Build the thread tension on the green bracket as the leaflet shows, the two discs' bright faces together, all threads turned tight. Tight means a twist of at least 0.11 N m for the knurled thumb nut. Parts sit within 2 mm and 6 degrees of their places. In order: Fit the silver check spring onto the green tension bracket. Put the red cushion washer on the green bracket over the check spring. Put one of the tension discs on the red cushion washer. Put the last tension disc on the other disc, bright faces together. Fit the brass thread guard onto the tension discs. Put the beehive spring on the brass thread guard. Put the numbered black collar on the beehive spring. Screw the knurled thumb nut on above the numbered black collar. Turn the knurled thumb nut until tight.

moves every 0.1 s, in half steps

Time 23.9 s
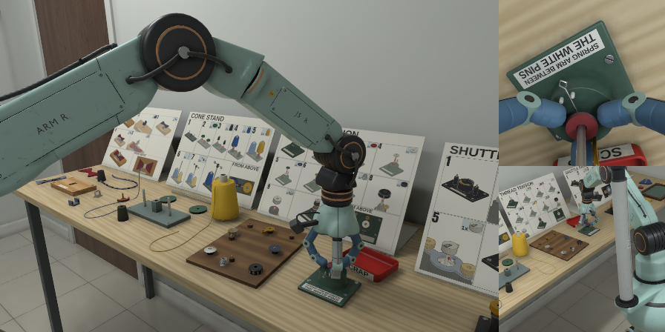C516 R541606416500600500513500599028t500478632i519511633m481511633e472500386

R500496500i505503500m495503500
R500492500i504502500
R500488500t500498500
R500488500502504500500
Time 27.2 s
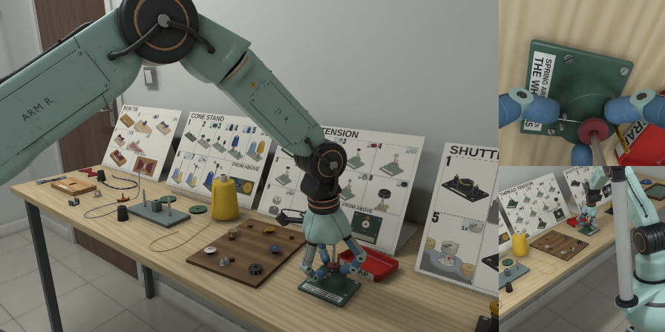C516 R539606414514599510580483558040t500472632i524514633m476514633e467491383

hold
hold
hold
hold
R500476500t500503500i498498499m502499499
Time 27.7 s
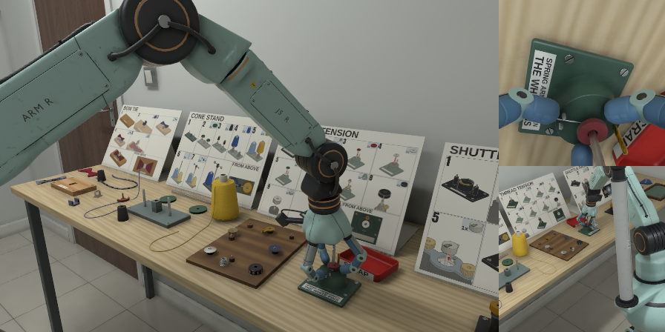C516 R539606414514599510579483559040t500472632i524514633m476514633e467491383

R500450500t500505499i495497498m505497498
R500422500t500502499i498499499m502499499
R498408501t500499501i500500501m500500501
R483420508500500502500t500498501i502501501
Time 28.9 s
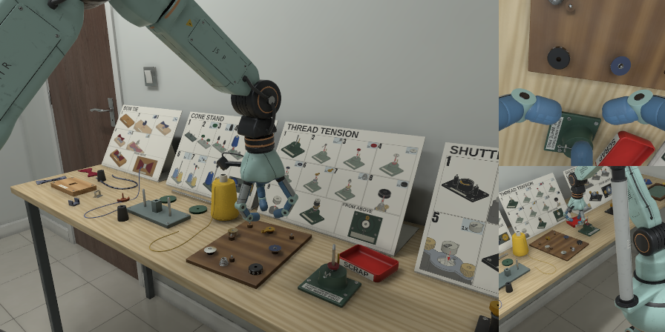C516 R507582430508600506581490558036t500474633i523513633m478513633e443470385

R400500551494502507500
R401502549494502507500
R401508549496500507500
R417520541499500506500
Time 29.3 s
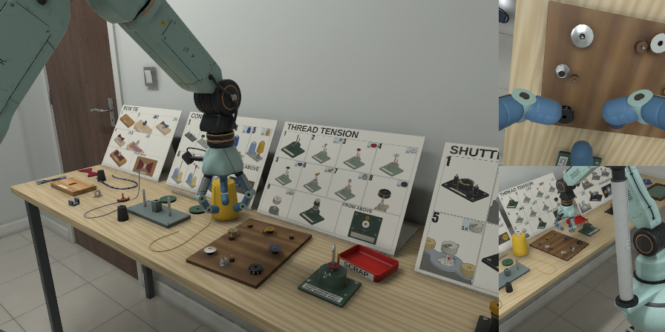C516 R482583443503600501581497558036t500474633i523513633m478513633e435468389

R438536532499500506500
R465562518
R488582505499500504500
R500578500
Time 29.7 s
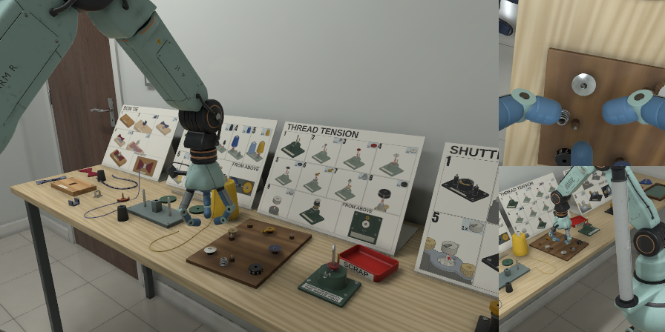C516 R473595447500600500582500558036t500474633i523513633m478513633e436473396

R502562500
R500534500
hold
hold
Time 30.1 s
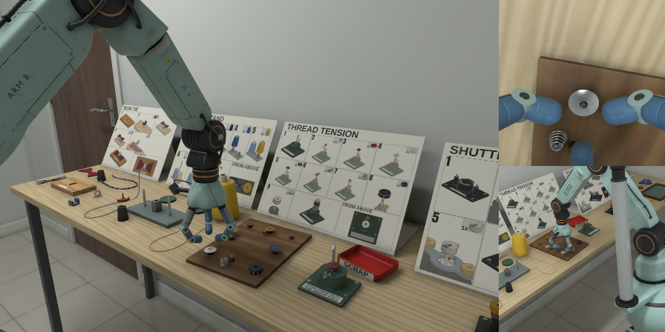C516 R474604447499600500582501558036t500474633i523513633m478513633e439477400

hold
R502514500
R502528500500502498500
R502532500
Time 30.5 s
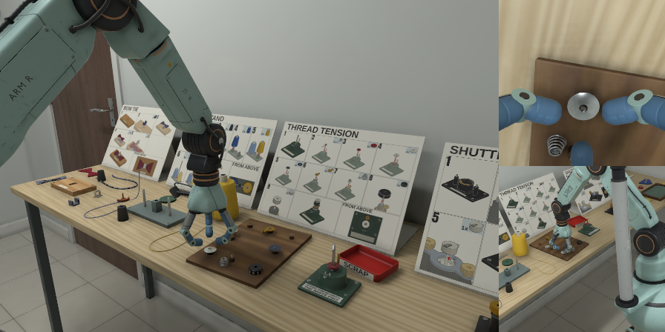C516 R474607447500600500582500557036t500474633i523513633m478513633e440479401

R501528502
R502522500
R500514500t500506500i495497500m505497500
R500506500i491495500
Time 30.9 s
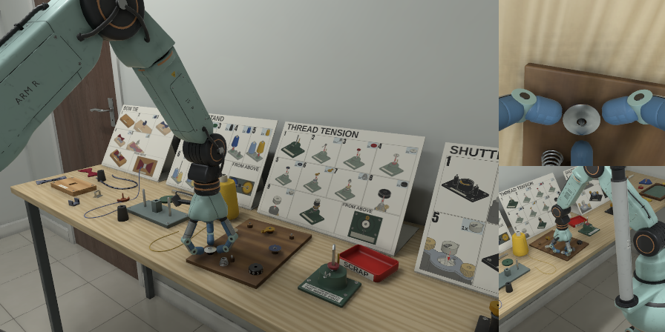C516 R474611447500600500582500557036t500474633i523513633m478513633e442481403

Rt500505500i496497500
R500502500t500503500i495497500m505497500
Rt500499499i499499499m501499499
Rt500500499i496498498m503498498
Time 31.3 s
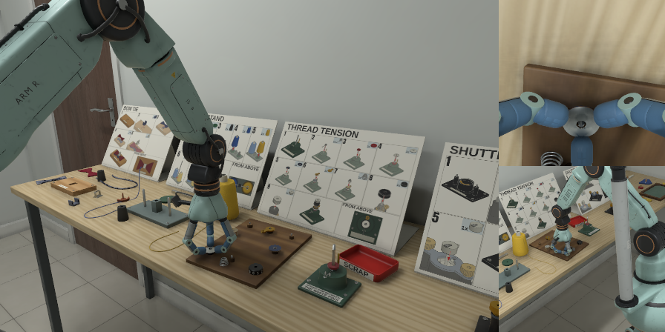C516 R474612447500600500582499557023t500479633i516509633m483510633e442481403

Rt500501498
Rt500503499i496498498m504498498
hold
hold
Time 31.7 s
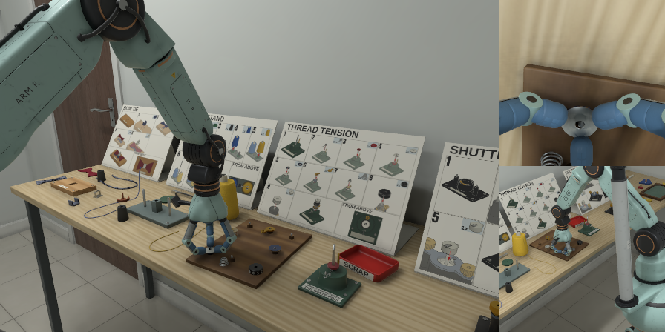C516 R474612447500600500582500557023t500479632i516509632m483509632e442481403

R500492500i496497498m505497498
R500480500
R504458499t500503498
R514438495
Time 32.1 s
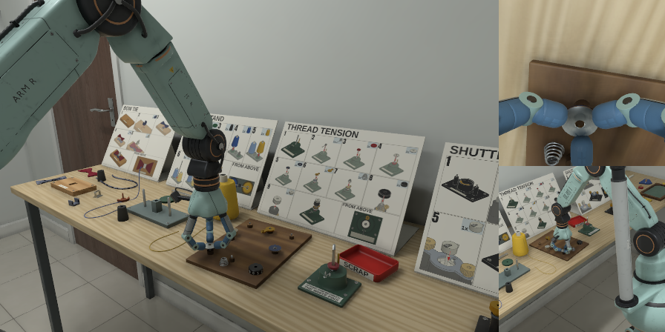C516 R474609447500600500582500557023t500479633i516509633m483509633e441479401

R540432479
R571434464
R596452454500502502500
R612466448
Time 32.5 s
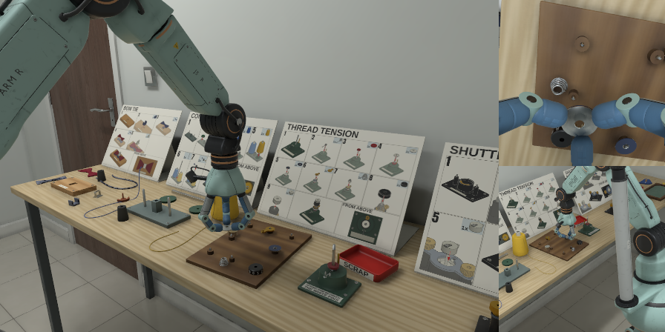C516 R488594440500600501582500557023t500479632i516508633m484510633e442474393

R619474446498502500500
R617476445
R618476443499504498500
R618478443m504496497
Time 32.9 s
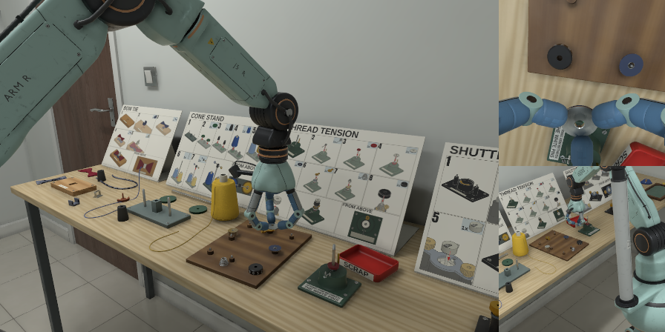C516 R514588428500600500583500555023t500479632i516508633m484510633e453479388

R617486445
R613492446500502500500
R589498457
R563502471
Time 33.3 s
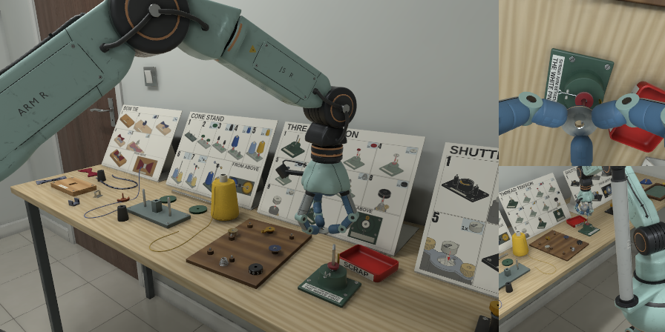C516 R537586417499600500584501554023t500479633i516508633m484509633e465489384

R530502487
hold
hold
hold
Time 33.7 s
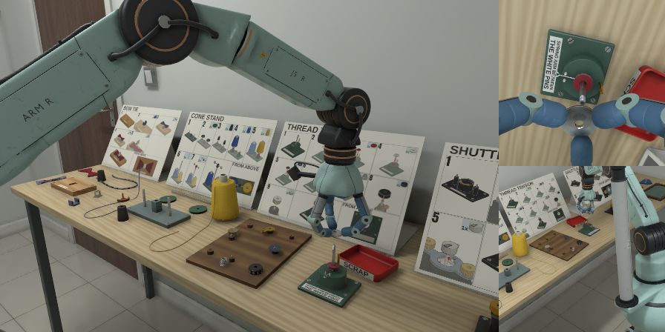C516 R541586415500600500584500554023t500479633i516508633m484509633e467491384

R500516502500500498500
R501532504
R501530502
R502518500
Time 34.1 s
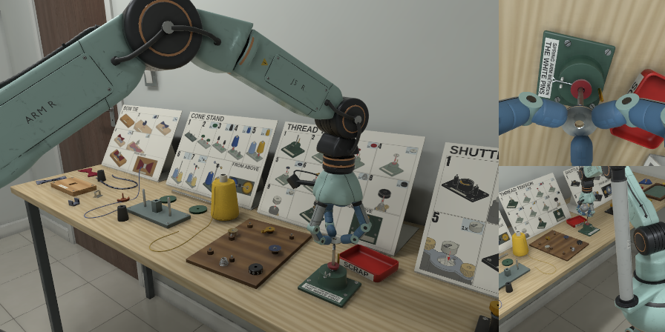C516 R541591416501600500584500554023t500479633i516508633m484509633e468493384

R500512500m503495497
R498512500
R500512500
R500514500
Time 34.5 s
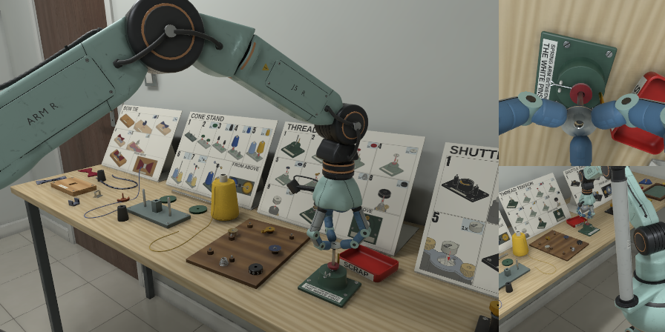C516 R541593416501600500584500554023t500478633i515508632m483509633e468494385

R500520500
R500524500
R500528500
R500530500
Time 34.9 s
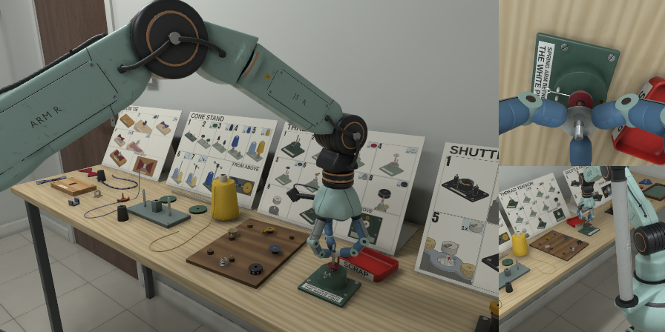C516 R541597416501600500584499554023t500478632i515508632m483509633e470496385

R500528500
R500524500
R500518500
R500510500
